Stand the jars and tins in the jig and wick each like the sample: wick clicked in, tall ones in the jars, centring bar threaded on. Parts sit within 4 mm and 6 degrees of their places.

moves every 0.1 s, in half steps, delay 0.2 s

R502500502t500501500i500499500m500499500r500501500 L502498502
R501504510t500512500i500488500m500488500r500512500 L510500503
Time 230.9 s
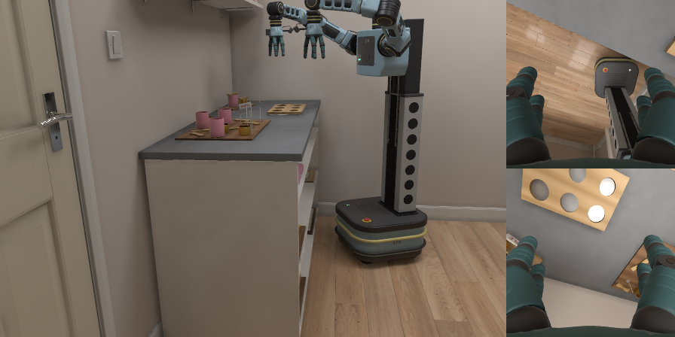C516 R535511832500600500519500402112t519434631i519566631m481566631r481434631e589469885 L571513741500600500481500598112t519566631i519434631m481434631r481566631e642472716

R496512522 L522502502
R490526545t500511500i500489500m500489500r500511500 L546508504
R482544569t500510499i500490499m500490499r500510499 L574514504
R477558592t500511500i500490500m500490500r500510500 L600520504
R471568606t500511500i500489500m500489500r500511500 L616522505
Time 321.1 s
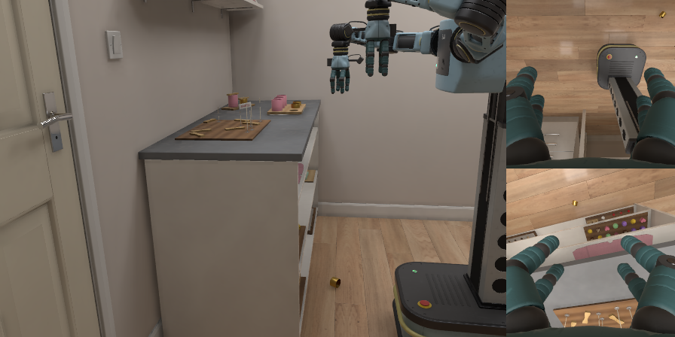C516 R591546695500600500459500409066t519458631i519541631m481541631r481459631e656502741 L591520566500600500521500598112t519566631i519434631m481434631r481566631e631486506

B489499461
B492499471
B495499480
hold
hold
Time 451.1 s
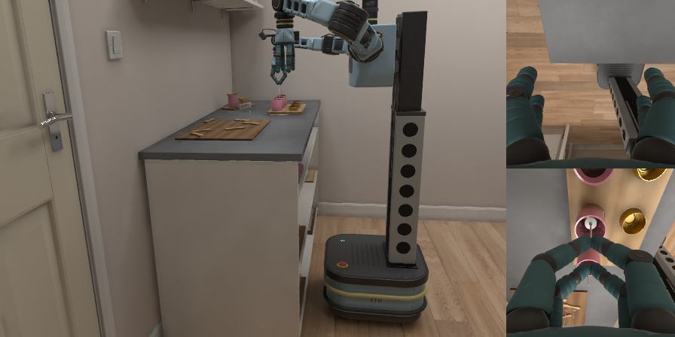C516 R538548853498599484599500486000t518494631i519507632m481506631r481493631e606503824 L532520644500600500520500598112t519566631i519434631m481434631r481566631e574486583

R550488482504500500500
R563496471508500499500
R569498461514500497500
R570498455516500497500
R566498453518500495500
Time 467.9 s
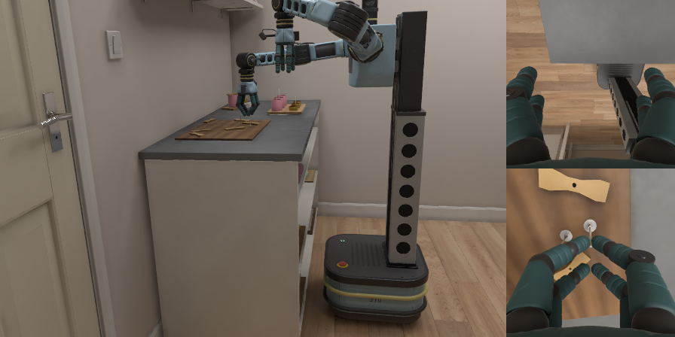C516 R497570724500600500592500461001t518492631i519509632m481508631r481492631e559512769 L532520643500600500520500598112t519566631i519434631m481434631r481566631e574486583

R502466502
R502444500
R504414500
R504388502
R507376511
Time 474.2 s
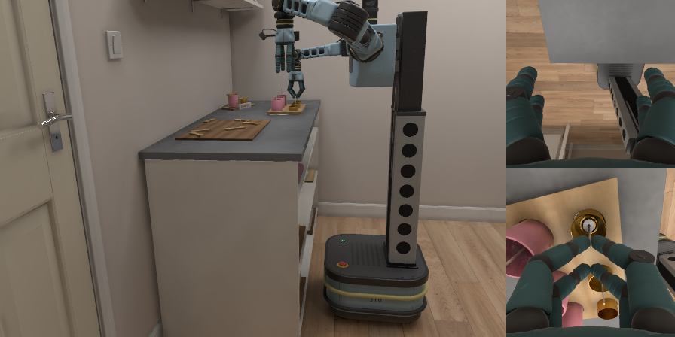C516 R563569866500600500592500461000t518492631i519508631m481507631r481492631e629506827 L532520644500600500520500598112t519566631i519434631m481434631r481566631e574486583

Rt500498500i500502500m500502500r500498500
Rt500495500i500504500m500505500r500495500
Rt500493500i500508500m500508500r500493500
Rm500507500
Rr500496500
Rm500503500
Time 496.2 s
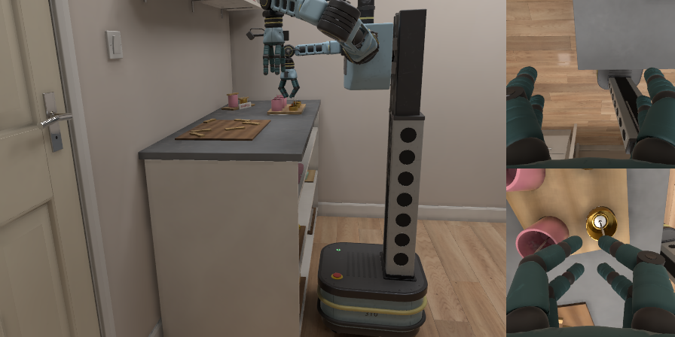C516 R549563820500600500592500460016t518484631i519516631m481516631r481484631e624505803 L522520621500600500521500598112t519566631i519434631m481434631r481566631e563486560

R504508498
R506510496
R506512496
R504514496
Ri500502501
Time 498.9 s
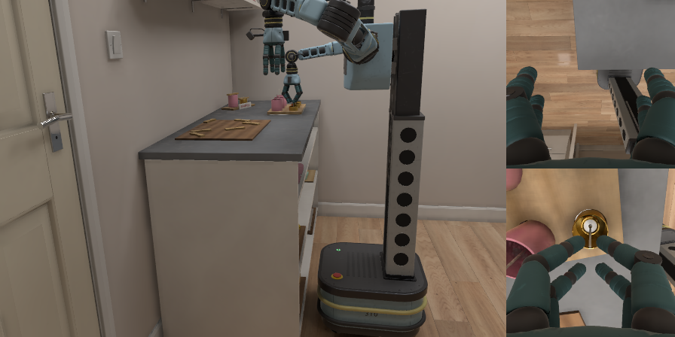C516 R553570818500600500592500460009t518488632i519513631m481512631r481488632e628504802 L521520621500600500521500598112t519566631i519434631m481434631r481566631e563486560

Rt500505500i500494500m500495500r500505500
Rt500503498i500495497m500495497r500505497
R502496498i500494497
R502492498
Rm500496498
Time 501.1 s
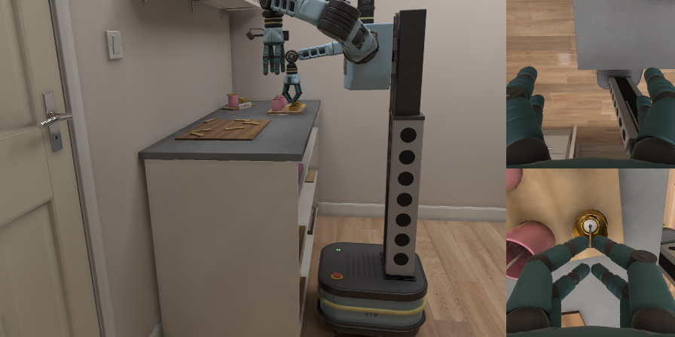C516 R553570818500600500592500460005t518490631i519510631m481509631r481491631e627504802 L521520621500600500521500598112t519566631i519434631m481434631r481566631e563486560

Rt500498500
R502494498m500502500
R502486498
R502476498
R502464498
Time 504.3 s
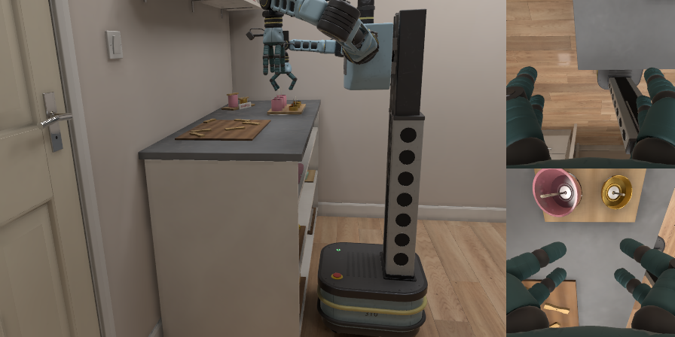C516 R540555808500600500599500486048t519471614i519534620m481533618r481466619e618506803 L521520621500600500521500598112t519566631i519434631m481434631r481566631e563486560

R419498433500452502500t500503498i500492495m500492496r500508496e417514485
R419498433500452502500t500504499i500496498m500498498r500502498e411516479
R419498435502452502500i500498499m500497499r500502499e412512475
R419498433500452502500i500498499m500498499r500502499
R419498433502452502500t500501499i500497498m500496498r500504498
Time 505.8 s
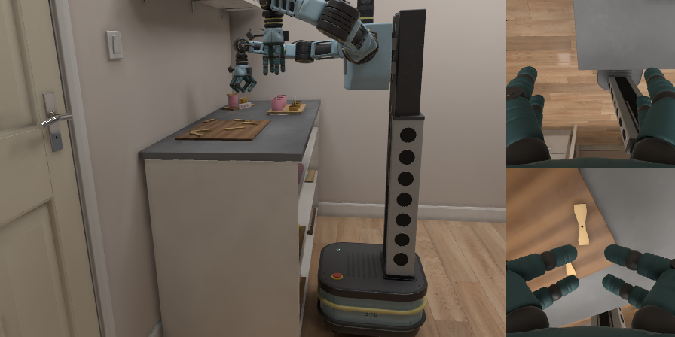C516 R490554768501600499565500576024t518480609i519520609m481520609r481480609e566510780 L521520620500600500521500598112t519566631i519434631m481434631r481566631e563486560

hold
hold
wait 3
R504500502
hold
hold
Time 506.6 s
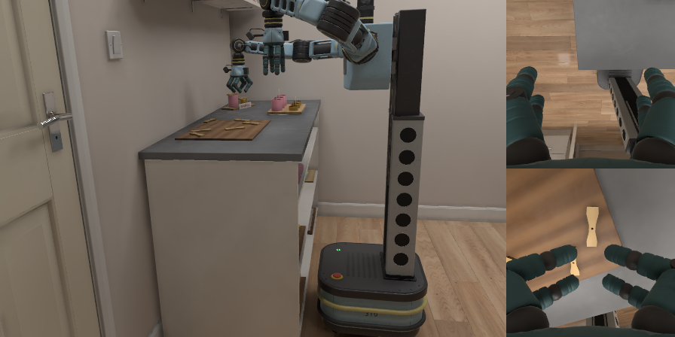C516 R487554766500600499560500580024t518480609i519520609m481520609r481480609e563509776 L521520620500600500521500598112t519566631i519434631m481434631r481566631e563486560

hold
hold
R502510500
R504524500
R506552498500502502500
R506578498
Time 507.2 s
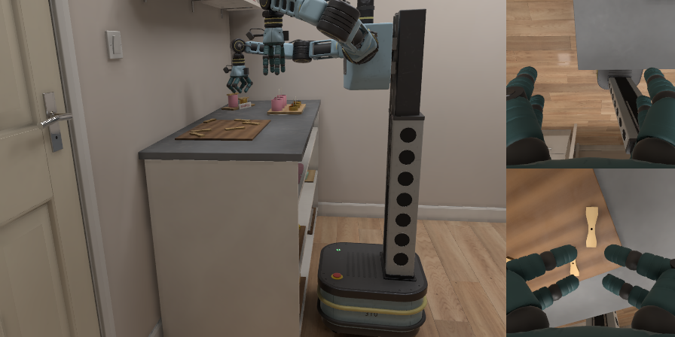C516 R487555766500600499560500580024t518480609i519520609m481520609r481480609e563509776 L521520620500600500521500598112t519566631i519434631m481434631r481566631e563486560

R506600498500504502500
R506612500
R506612500500502500500
R506606498
R504582498
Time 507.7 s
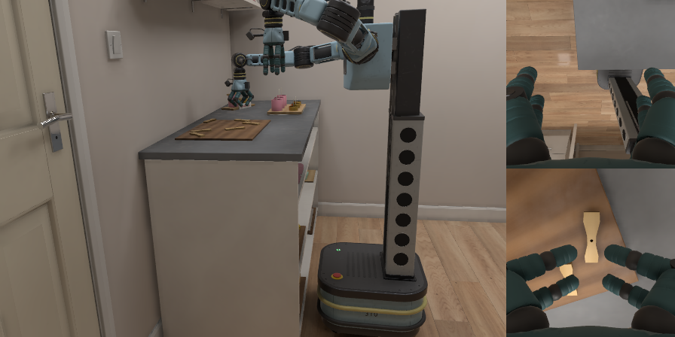C516 R488573766500600499562501579024t518480609i519520609m481520609r481480609e564516776 L521520620500600500521500598112t519566631i519434631m481434631r481566631e563486560

R504558498
R502530500
hold
hold
hold
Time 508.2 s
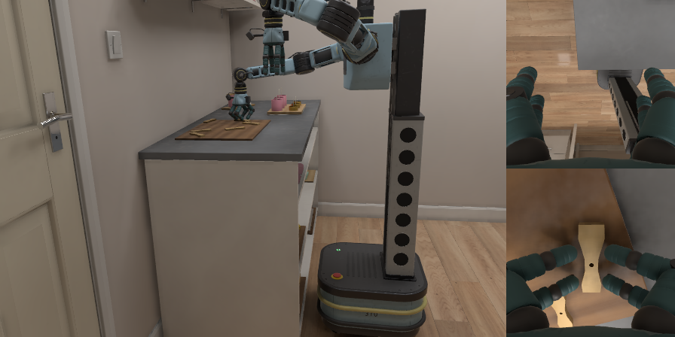C516 R488587766500600499562500578024t518480609i519520609m481520609r481480609e564522774 L521520620500600500521500598112t519566631i519434631m481434631r481566631e563486560

hold
Rt500505500i500495500m500495500r500505501
hold
Rt500505500i500495500m500495500r500505500
Rt500501499i500499499m500499499r500501499
Rt500503498i500496498m500495497r500504497
Rt500503498i500496497r500504497
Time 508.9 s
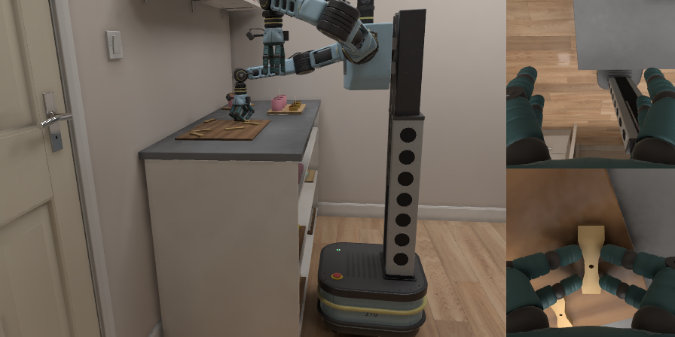C516 R488587766500600499562501579015t518485609i519516609m481516609r481484609e564522773 L521520620500600500521500598112t519566631i519434631m481434631r481566631e563486560

Ri500495498m500495498r500505498
Rt500503499m500496498
Ri500495498r500504498
R504498500t500503498i500495497
R504492500
R504484502500502500500i500496497
R506478502500508500500t500502499i500496498m500497498r500503498
R510482503500514500500
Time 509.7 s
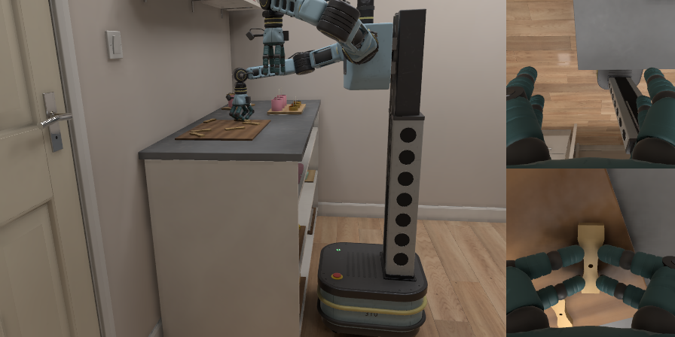C516 R488587766500600499562501579011t518487608i519514608m481513608r481486608e564522774 L521520620500600500521500598112t519566631i519434631m481434631r481566631e563486560

R514490505500524500500i500497498r500503499
R519496508500534500500
R521498508500542500500
R525498508500546500500
R525498508500548500500i500496498r500503498
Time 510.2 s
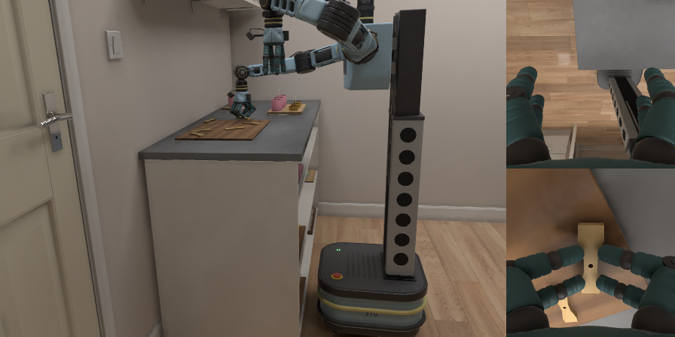C516 R489584766500600500569500573011t518487608i519514608m481513608r481486608e566521776 L521520620500600500521500598112t519566631i519434631m481434631r481566631e563486560

R525500508500548500500t500503498r500504498
R525500508498548500500m500496498
R525500508498548500500
R525498510498548498500
R525498510500548498500
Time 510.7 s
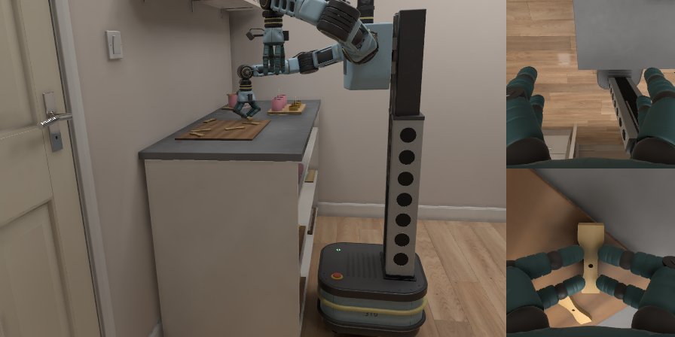C516 R494584768499600500590501543011t518487608i519514608m481513608r481486608e570522781 L521520620500600500521500598112t519566631i519434631m481434631r481566631e563486560

R525498510500548498500
R525500508500548500500
R523500508500548500500
R523500508500548500500
R523500514494542500500
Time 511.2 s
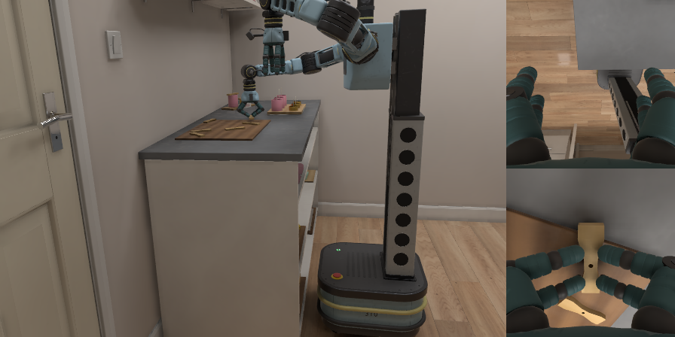C516 R499584770500600500599500510011t518487608i519514608m481513608r481486608e574523784 L521520620500600500521500598112t519566631i519434631m481434631r481566631e563486560

R522502522484534501500
R520504530478524504500t500501499i500498498m500498498r500502498
R516506531473514506500
R512510527478506504500i500498499
R507516517m500498499
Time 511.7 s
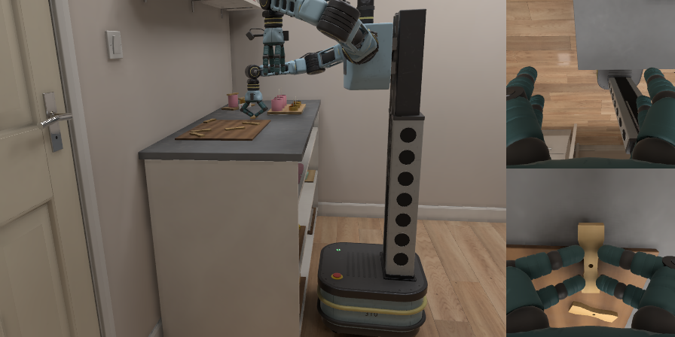C516 R503585773499600494598500482011t518487608i519514608m481513608r481486608e580524788 L521520620500600500521500598112t519566631i519434631m481434631r481566631e563486560

R503516508492500501500i500497499
Rt500502499m500497498r500503498
hold
Ri500497498
hold
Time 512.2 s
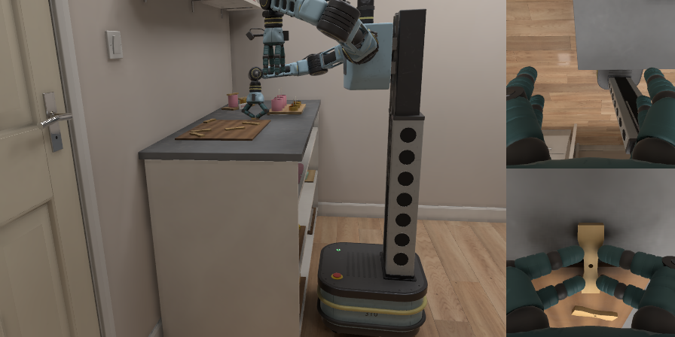C516 R504587776497598483598500479011t518487608i519514608m481513608r481486608e582525790 L521520621500600500521500598112t519566631i519434631m481434631r481566631e563486560

hold
Rt500501499i500498499m500499499r500501499
Rt500501500i500500501m500500501r500501500
Rt500498500i500502500m500502500r500498500
Rt500495500i500505500m500505500r500495500
Rt500492500i500508500m500507500r500492500
Ri500506500m500507500r500494500
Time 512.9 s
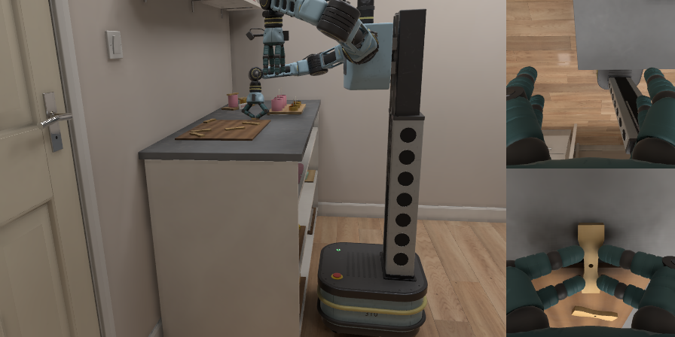C516 R504587777496598483598500479013t519486608i519515609m481514608r481486608e583525790 L521520621500600500521500598112t519566631i519434631m481434631r481566631e563486560

Rt500496501r500496501
Rr500498501
R500502494
R499504486
R498508478
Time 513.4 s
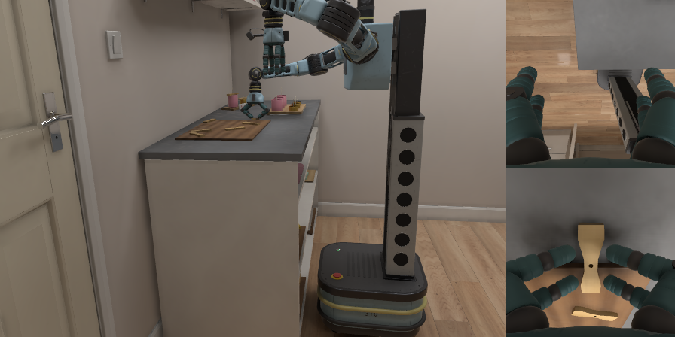C516 R504588777496598483598500479027t519479609i519522609m481522609r481479608e583525790 L521520621500600500521500598112t519566631i519434631m481434631r481566631e563486560

R496508474
R498508476m500500501
hold
hold
hold
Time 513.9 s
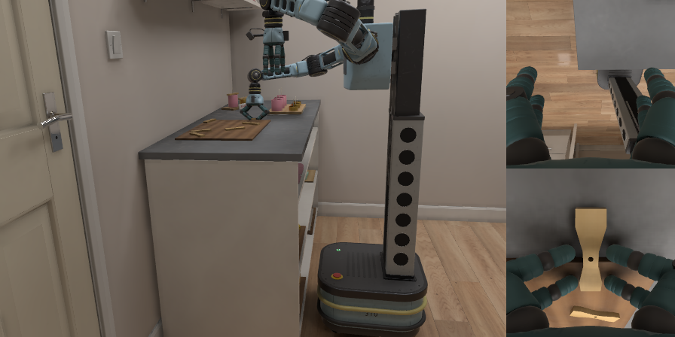C516 R503589772496598483598500479027t519478609i519522609m481522609r481479609e581526789 L521520621500600500521500598112t519566631i519434631m481434631r481566631e563486560

Rr500499501
hold
Rt500505500i500495501m500496501r500504501
Ri500495500
Rt500505500i500495500m500495500r500505500
Rt500505500i500495500m500495500r500505500
Rt500505500i500495500m500501500r500499500
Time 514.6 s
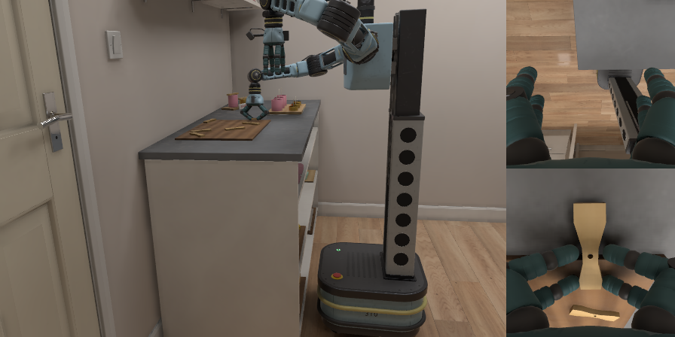C516 R503589772496598483598500479021t519482609i519519609m481519609r481481609e581526788 L521520620500600500521500598112t519566631i519434631m481434631r481566631e563486560

Rt500505500i500495500m500501500r500499500
Rt500501500i500495500
Rt500501499i500498499m500496499r500504499
Rt500502498i500497497m500494498r500506498
hold
Ri500497497
hold
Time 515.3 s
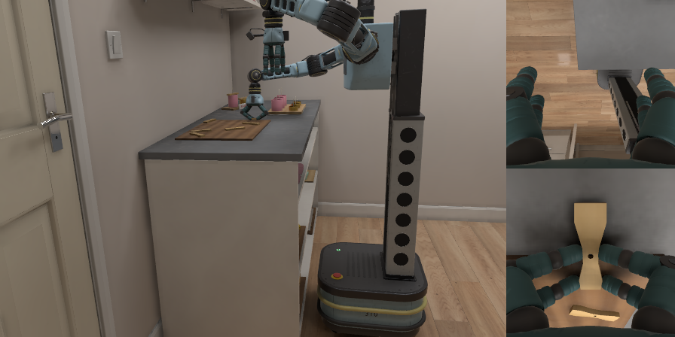C516 R503589772496598483598500479010t519487609i519513609m481518609r481482609e581526788 L521520620500600500521500598112t519566631i519434631m481434631r481566631e563486560

R502500500
R502492500
R502480500
R500456500
R502430500
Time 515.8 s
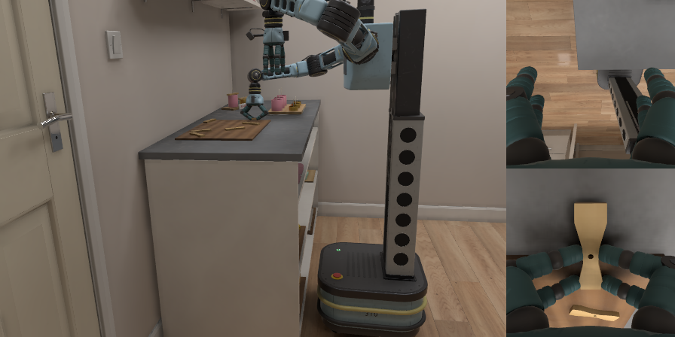C516 R503589772496598483598500479010t519487609i519513609m481518609r481483609e581526788 L521520621500600500521500598112t519566631i519434631m481434631r481566631e563486560

R502400500
R504380502
R509372513502498500500
R518380528
R532402553504496498500
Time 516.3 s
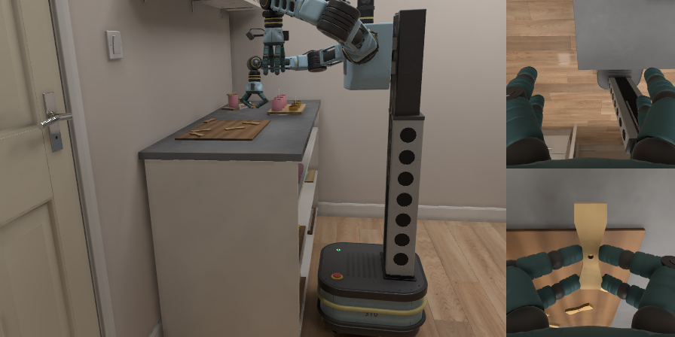C516 R503572772496598483598501479010t519487609i519513608m481517609r481483609e582521791 L521520621500600500521500598112t519566631i519434631m481434631r481566631e563486560

R544428576504496498500
R558458597506494498500
R567478612508494499500
R571492620510492497500
R573498622510492497500
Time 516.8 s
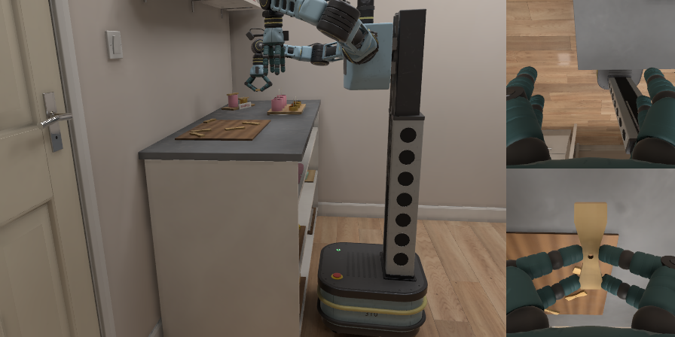C516 R511555785496599486598501482010t519487609i519513608m481517609r481483609e587514795 L521520621500600500521500598112t519566631i519434631m481434631r481566631e563486560

R573500622510492497500
R573500620510492497500
R573500620510492499500
R571500620510494499500
R569500616510494499500
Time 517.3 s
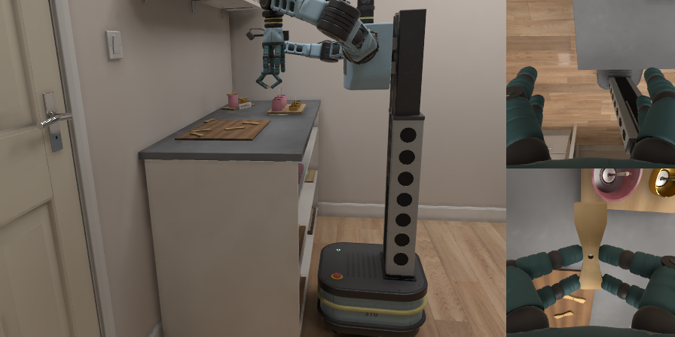C516 R525555811498600492599501488010t519487609i519513608m481517609r481483609e599511800 L521520621500600500521500598112t519566631i519434631m481434631r481566631e563486560

R565498610510494499500
R553498587508494499500
R539498563506496498500
R521498534
hold
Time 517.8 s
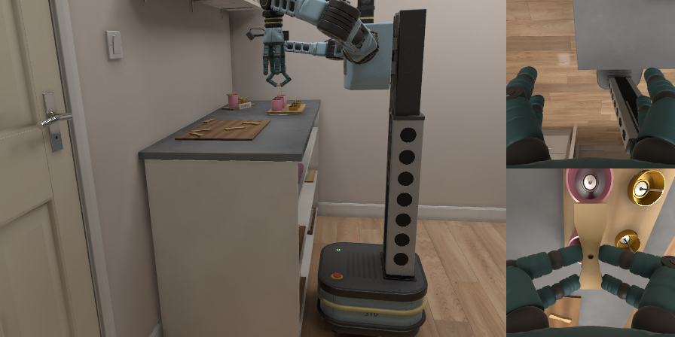C516 R537555832499600498600501492010t519487609i519513608m481517609r481483609e607509802 L522520621500600500521500598112t519566631i519434631m481434631r481566631e563486560

hold
R502498498502500500500
hold
hold
hold
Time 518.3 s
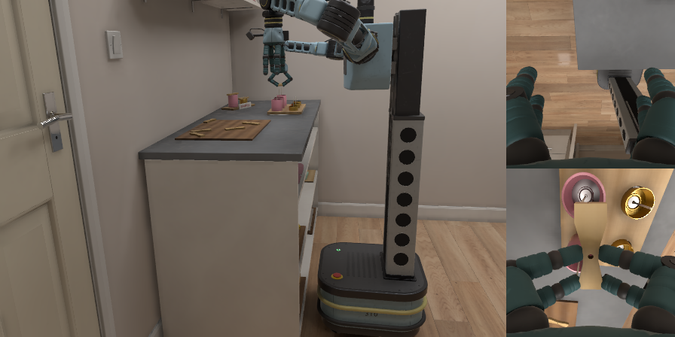C516 R539555837500600499600500493010t519487609i519513608m481517609r481483609e607509802 L521520621500600500521500598112t519566631i519434631m481434631r481566631e563486560

Ri500498499m500495497r500505497
hold
R500498496
hold
hold
hold
